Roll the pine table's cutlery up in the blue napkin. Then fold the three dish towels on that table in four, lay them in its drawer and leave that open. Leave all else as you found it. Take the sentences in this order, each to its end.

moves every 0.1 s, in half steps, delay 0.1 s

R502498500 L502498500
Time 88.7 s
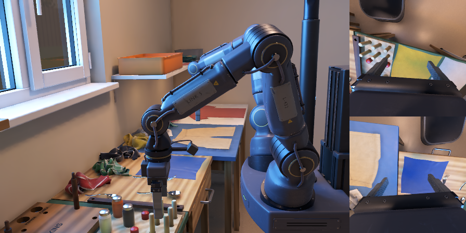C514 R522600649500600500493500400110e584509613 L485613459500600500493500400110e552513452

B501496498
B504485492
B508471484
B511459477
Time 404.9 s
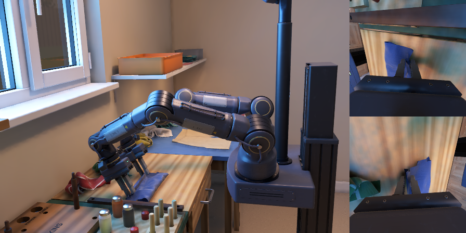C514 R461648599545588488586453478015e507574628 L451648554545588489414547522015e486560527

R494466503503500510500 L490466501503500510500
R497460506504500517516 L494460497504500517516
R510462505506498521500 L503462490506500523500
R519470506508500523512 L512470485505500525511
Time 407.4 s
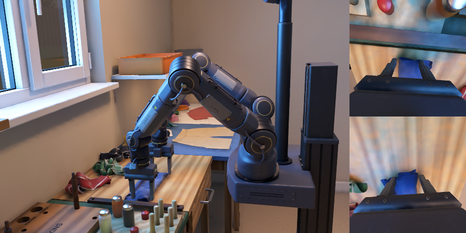C514 R478650601500600500597500475065e524536635 L464650542500600501403500524062e505533509

R502508502
L502500500
hold
hold
hold
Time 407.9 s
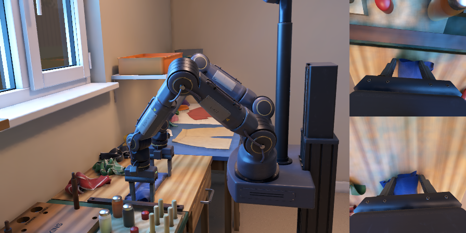C514 R478651601500600500597500475065e523537634 L464651542500600501403500524062e504534509

L502500500
R502500500
R502502500 L502502500
R502502500500500500494 L502502502500500500495
R502502500
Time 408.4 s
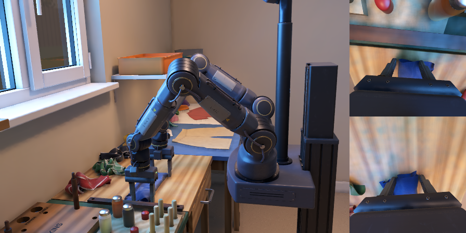C514 R478651601500600500597500476065e523537634 L464652542500600501403500524062e504534509

hold
R502502502
hold
L502500500
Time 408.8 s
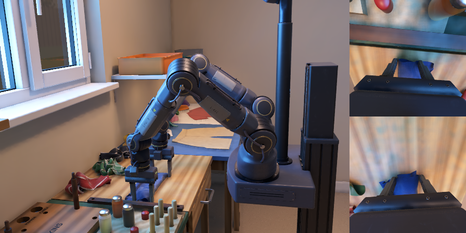C514 R478652601499600500597500476064e523537634 L464652542500600501403500524057e504534509

hold
L502502500
R504502500500500498495 L502502500498500500495
hold
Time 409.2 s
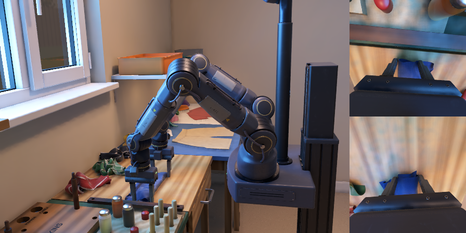C514 R478652601500600500597500476054e523537634 L464652542500600501403500524057e504534509

R504502500500500500497
hold
hold
L504500500500500500495
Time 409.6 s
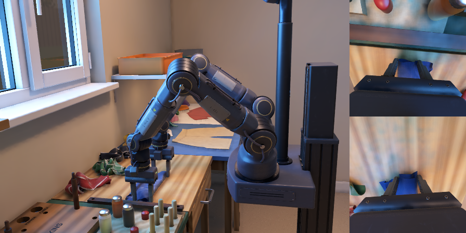C514 R478652601499600500597501476052e523537634 L463652542500600500403499524052e504534510

hold
hold
R504500500498500498495 L502502500500500498495
hold
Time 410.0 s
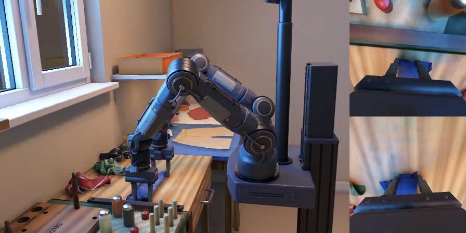C514 R478652601499600500597500476051e523537634 L463652542499600501403499524043e504534509

R502502500
hold
L504500500
R504502500500500500497
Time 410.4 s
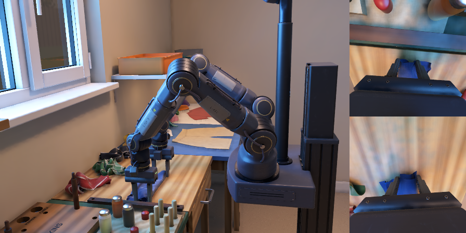C514 R478652601499600499597500476044e523537634 L464652542500600501403500524043e504534509

L502502500
hold
R502500500500500498495 L502502500500500500495
R502502500
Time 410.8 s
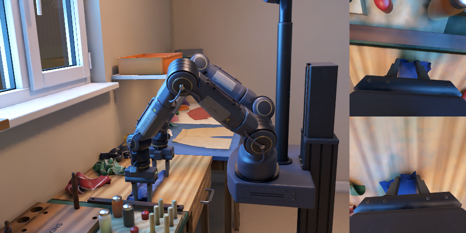C514 R478652601500600500597500476039e523537634 L463652542500600501403499524043e504534509

L502500500
hold
L504502500500500500497
R504500500
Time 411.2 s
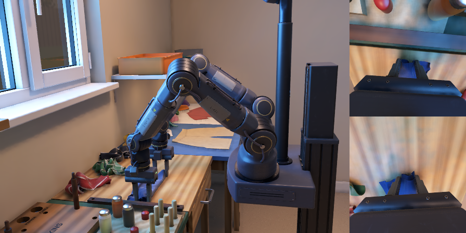C514 R478652601500600500597500475039e523537634 L463652542499600501403499524035e504534509

R504500500500500500495 L504502500498500498495
L502500500
R502502500
L504502500
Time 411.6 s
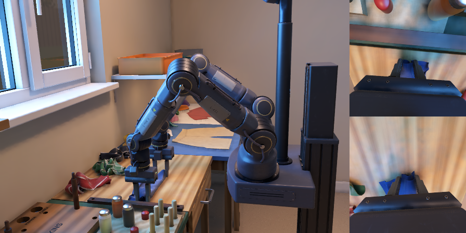C514 R478652601499600500597500475034e523537634 L463652542500600500403500524030e504534510

R502500500500500498497
L504502500500500500500
R502502500500500500495 L502502500500500500495
hold
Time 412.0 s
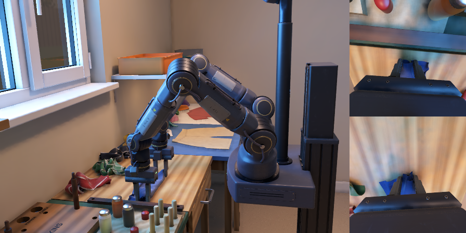C514 R478652601500600500597500475027e523537634 L463652542500600500403499524030e504534510

R504502500500500500497 L504500500
hold
R504500502 L502502500500500500497
hold
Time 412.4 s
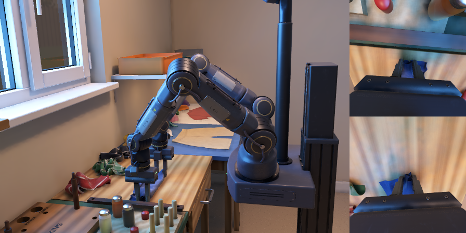C514 R478652601500600500597500475024e523537634 L463652542499600501403499524022e504534510

R502502500498500500495 L502500500500500498495
hold
hold
L504502500
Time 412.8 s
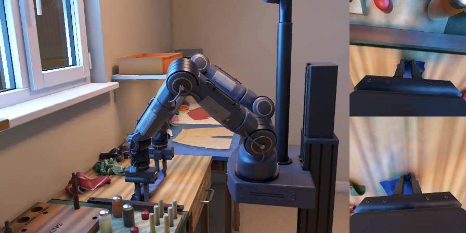C514 R478652601499600499597500475019e523537634 L463652542500600501403500524017e504534509

R502500500500500498495 L504502500500500500495
hold
R502502500500500500497 L502502500500500500497
hold
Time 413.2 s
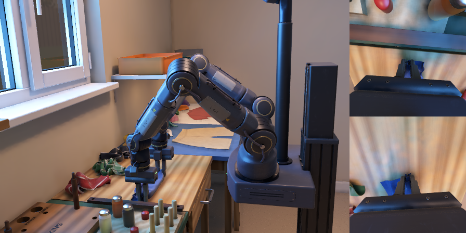C514 R478652601500600499597500475012e523537634 L463652542500600501403500524010e504534509

R504500500500500500497 L502500500500500500497
hold
R502502502500500500497
L504502500
L504502500498500500497
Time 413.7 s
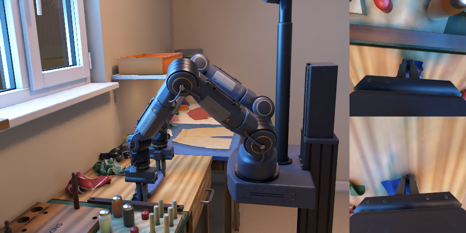C514 R478652601500600499597500475009e523537634 L463652542500600501403500524008e504534509

R502500502 L502502500498500500505
L502500500500500500505
hold
hold
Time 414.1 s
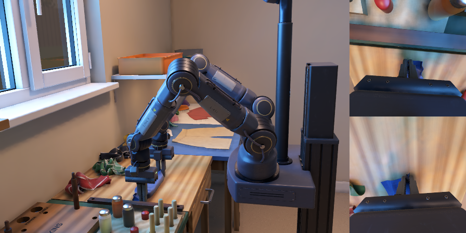C514 R478652601500600499597500475009e523537634 L464652542500600501403500524003e504534509

hold
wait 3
R502498500 L502498500
R502494500 L502494502498500500500
R500488498 L500488502
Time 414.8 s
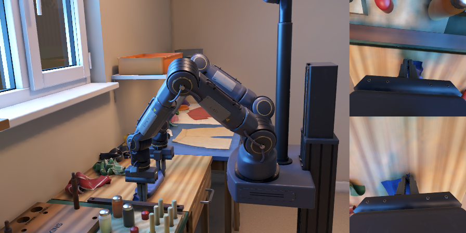C514 R478651601500600500597500475009e523537634 L464651543500600500403500524003e504534510

R500482498502498500500 L500482502
R500482498 L502480504
R500482498500500500500 L502482504
R500482500 L502482502
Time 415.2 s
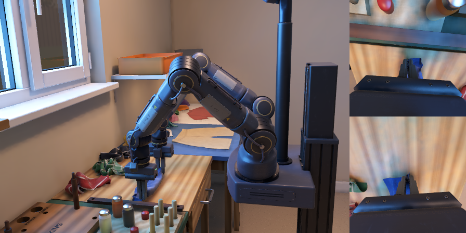C514 R478648600500600500597500476009e524535634 L464648543500600500403500524003e506532510

R500482502 L502482502
R502484500 L502484502
R502488500 L502488502
hold
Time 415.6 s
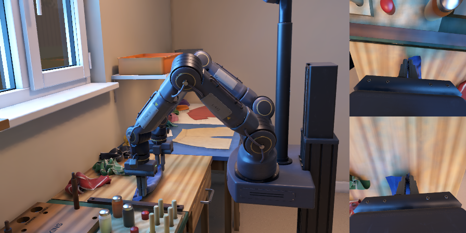C514 R478645601500600500597500476009e525534635 L464645543500600500403500524003e507530509

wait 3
R502498500
hold
hold
R506490503500502502500 L500488504500502500500
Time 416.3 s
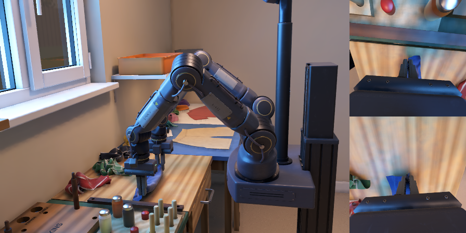C514 R478645600500600500597500476009e525534635 L463645543500600500403500524003e507530509

R511480505500506502500 L497478510500506500500
R521470510500512500500 L494470519500514500500
R529466515500518500500 L491466527500518500500
R528470519500522500500 L491468531500520500500
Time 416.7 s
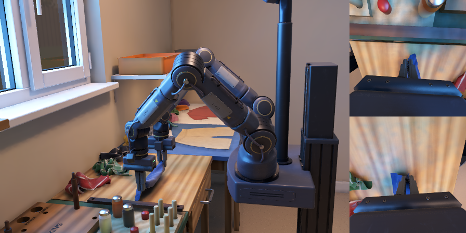C514 R481639602500600500595500468009e530529636 L462639547500600500406500533003e508529510

R530474519500522500500 L490474535500522500500
R531480515498522500500 L490482535500522500500
R532486516500522500500 L490486535500522502500
R532490518500522500500 L492488537502522502500
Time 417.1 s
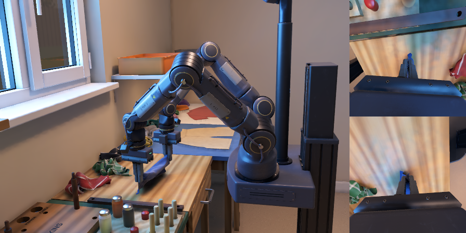C514 R488635606500600500588500452009e536523638 L459635554500600500412500548003e507530513

R531490515500520500500 L494490538502522502500
R531490513500522500500 L494490540500522502500
R531492513500522500500 L493492542500522502500
R529492513500522500500 L495494542500522502500
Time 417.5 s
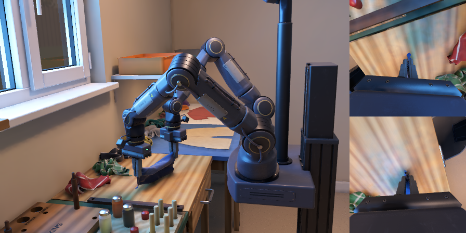C514 R494633609499600500579500438009e542519639 L458633563499600500422499562003e504531516

R529494513500522498500 L495494542500522502500
R531496513500522500500 L497494544502522502500
R529496511500520500500 L497494544502520504500
R527496511500522500500 L497496544500522504500
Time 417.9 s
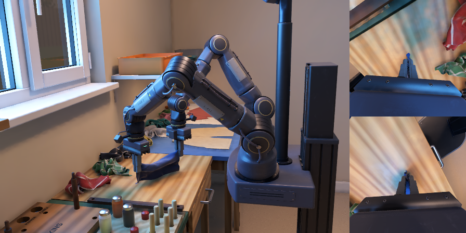C514 R500633612500600500568500426009e546516640 L456632572497600501433497574003e502533520

R527496511500522500500 L499498544500522504500
R527496509500522500500 L499496544500522504500
R525498509500522500500 L501496546500522504500
R525498509500520500500 L501496548500520504500
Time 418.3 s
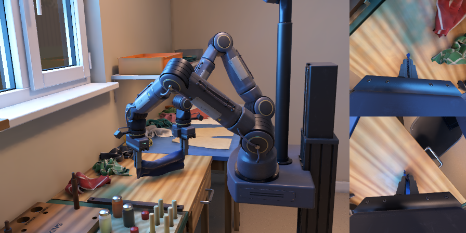C514 R505632614500600500554500416009e550514640 L456632582495600501446496584003e499535526

R525498509500520500500 L503498549502522504500
R523498509500522500500 L503498547500522504500
R523498509500522500500 L503498547500520504500
R521498508500520500500 L505498547500520504500
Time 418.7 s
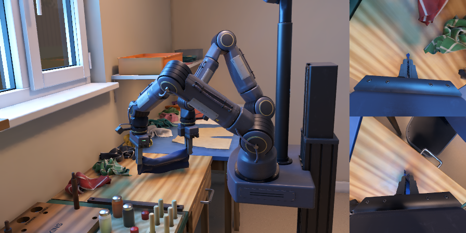C514 R510632616500600500539500408009e554512640 L456632593492600502460495592003e497537532

R519498508500520500500 L505498547500520504500
R519498508500520500500 L507498547500522504500
R519498506500520500500 L507498547500522504500
R517498506498520500500 L507498547498520504500
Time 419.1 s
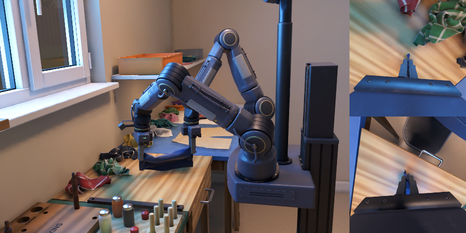C514 R514632617500600500525500403009e557511640 L457632603490599503476495597003e496540539

R517498506498520502500 L507498547497520506500
R515500508498520502500 L509498547495520506500
R515500506498520500497 L509498545495520506500
R513498505496520500500 L511498547495520506500
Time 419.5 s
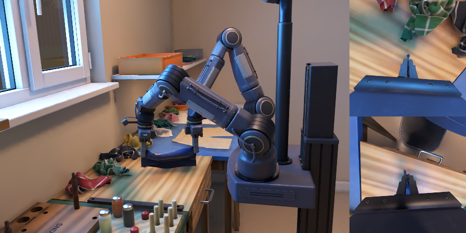C514 R517632619499600498510498400008e559510640 L459632613486599501491498600003e496542547

R513498505494520501500 L511498547493520505500
R513498507494520501500 L511498547491520505500
R511498507494518501500 L513498546491518505500
R511498507492518501500 L513498546491518505500
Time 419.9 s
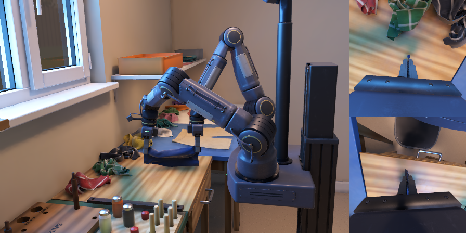C514 R520632621498600494495494400004e562509643 L461632624483598497506504600003e497545557

R511500509492518501500 L513498544489518505500
R509500511490516501497 L513500544487516505500
R509498511488516501500 L513500544485516506500
R509500513484514500500 L514500542483514506500
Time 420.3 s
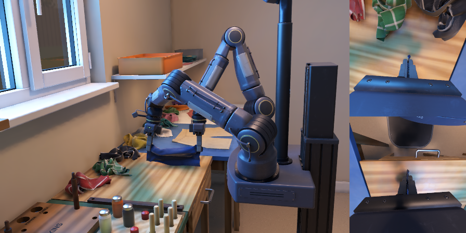C514 R522632623496599486482486403003e565509648 L463632634478597491518514597003e501549569

R507500513484510502505 L514500536483512506500
R505500509486508502500 L509500525485508504500
R504500504490504503500 L507500513488504503500
R502498502494502501500
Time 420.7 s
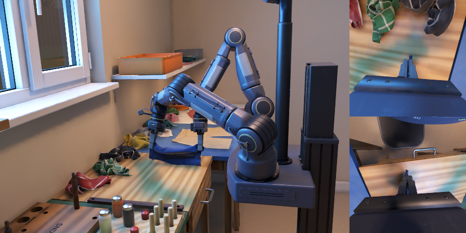C514 R523633626494597476477475406004e567510654 L465633640474595481524525594003e505554580

L502498500
hold
hold
hold
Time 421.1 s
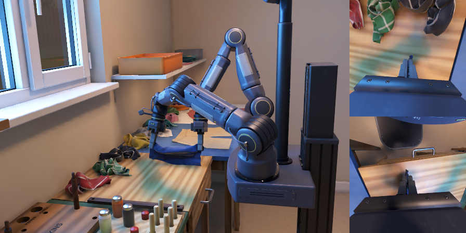C514 R523632626494597475476474406004e568510655 L466633640474595480524526594003e505554581

hold
hold
hold
R503500494 L501498494
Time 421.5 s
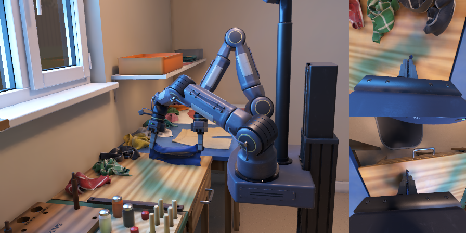C514 R523632626494597475476474406004e568510655 L466633640474595481524526594003e505554581

hold
hold
hold
R502504502 L502502502500500502500
R503508506 L503506506
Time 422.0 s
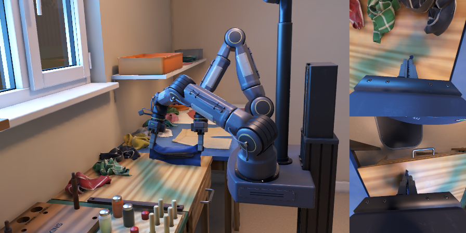C514 R523633625494597475476474406004e567511655 L465633640474595481523526594003e505554581

R505512511 L505512511500502502500
R505516513 L505516513
R504518515 L504518515
R504518517 L504518517502500502500
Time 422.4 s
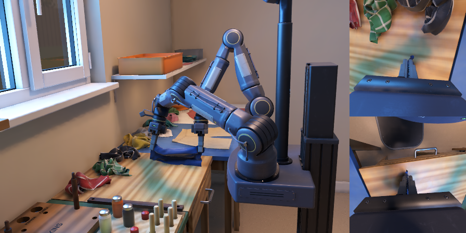C514 R523636628494597475476474406004e564512656 L466636643473594481524526594003e506558584

R504516517 L504516517502502504500
R504516517 L506516517
R506516517504500500500 L506516517504500500500
R506516519506500499500 L504516519506500501500
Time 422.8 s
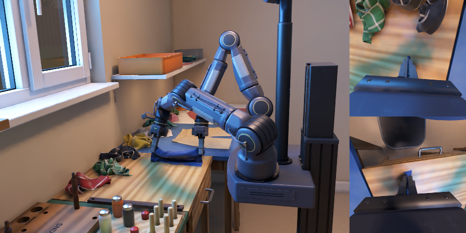C514 R524640632494597475476474406004e561514658 L467640647471594481524526593003e507561587

R504516519508500499500 L504516519508500499500e495520506
R504516519508500499500 L506514519508500499500e496518504
R504514519508500499500 L506514519508500499500
R506512521508500497500 L506514519508502499500
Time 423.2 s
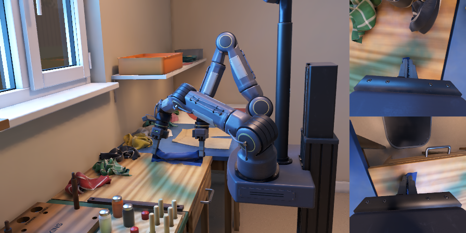C514 R525644637495598480476480405004e558515657 L468644651472595487524520595003e507565588

R506512521508500497500 L506512521510502499500
R506512521510500499500 L504510521510500501500
R504510523510502499500 L506510521510500501500
R506508523510502497500 L506510523512500499500
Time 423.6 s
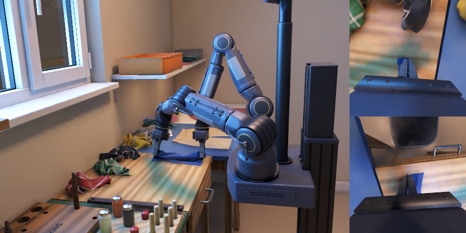C514 R526647642496599487476486404004e555516655 L469647656472596493525514596003e507567589

R506508523510500497500 L506508523512500499500
R506508523512500497500 L506506523510500497500
R506508523512500497500 L505506525510500497500
R506506523510500497500 L506506521510500499500
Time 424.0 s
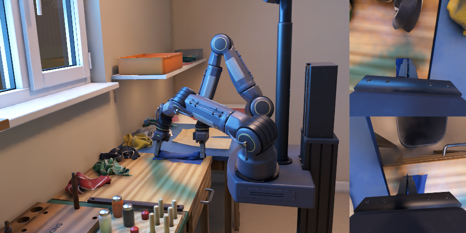C514 R527649647498600495475494403004e551516651 L470649662474596501525506597003e507569590

R506504519508500499500 L506504517508500499500
R505502513506500499500 L505502513506500499500
R503502506
L502500502
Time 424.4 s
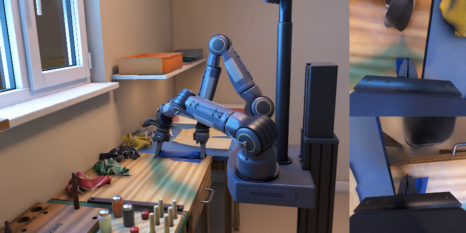C514 R528650651500600500475500403004e550516649 L471650666475597506525501597003e508570591

hold
hold
L500498498
hold
hold
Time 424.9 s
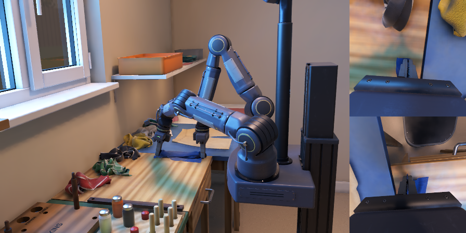C514 R528650651500600500475500403004e550516649 L471650666475597506525501597003e508570591

R502496498500500500520 L500498498502500500521
L500496496
R502496498
L500496498
hold
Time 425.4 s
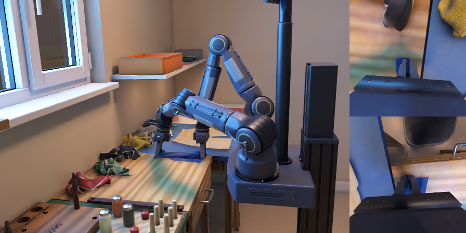C514 R528650651500600500475500403024e551516649 L470650666475596507525500597021e507569590

hold
hold
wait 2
R502494498 L502492498
R502486498500500498503 L502486496500500500503
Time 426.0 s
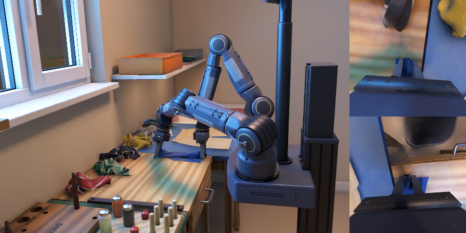C514 R528650651500600500475500403024e551516649 L470650666475596507525500597024e507569590

R502478498 L502478496
R500472498502500500504 L502472496500500498504
R502470498 L505470494
R502470496 L505470492
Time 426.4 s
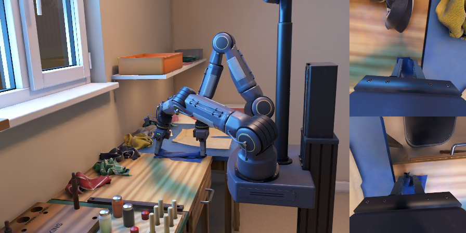C514 R528644651500600500475500403028e557512648 L471644665475597507525500597028e507566589

R502470498 L505470490
R502470498 L505472489500498500500
R504472500 L505472487502496500500
R504472500 L506474483502494500500
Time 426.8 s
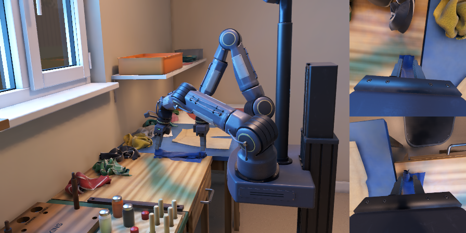C514 R528638651500600500476500403028e565510649 L472639664475597506524500597028e507561587

R504472500 L504476478502492500500
R506476501 L504478478502492500500
R506482501 L504484482502494498500
R502486500 L504488486502496498500
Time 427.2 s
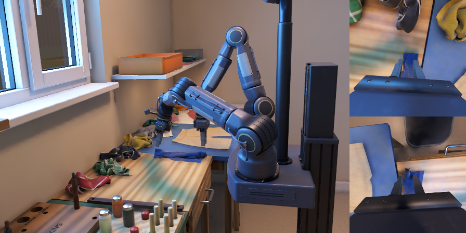C514 R529633652500600500475500403028e571508650 L472634660475597507519498598028e506555582

L503492490500496500500
R502496498
hold
hold
